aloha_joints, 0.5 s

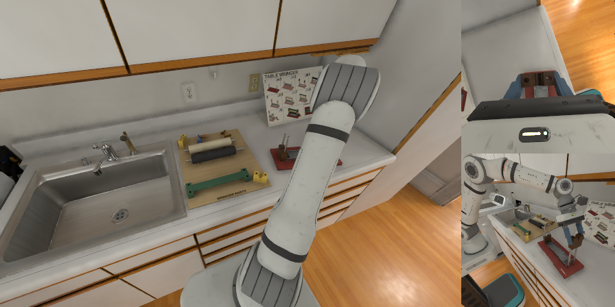R joints 51 34 76 -30 55 -111, 420 -585 208, -14 -48 -87, -96 27 0, 57. Torso joints 540. Base. Camera 0 119 650, 67 -27 -69, -38 -93 0
[0.886, 0.596, 1.328, -0.522, 0.965, -1.935, 0.52, 0.540, 0.000, 0.000, 0.000]

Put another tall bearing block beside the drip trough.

[0.885, 0.602, 1.339, -0.528, 0.952, -1.924, 0.43, 0.540, 0.000, 0.000, 0.000]
